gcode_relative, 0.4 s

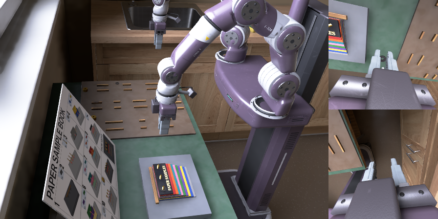R 343 -418 941, 0 0 -100, 0 -100 0, 37. L 423 172 901, 0 -2 -100, 0 -100 2, 17. Base. Camera 623 941 1555, -20 -79 -59, -98 19 8

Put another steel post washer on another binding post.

T2 G91 G1 X21.6 Y88.1 Z8.5 A0.4 B-0.1 C0.0 S11.8
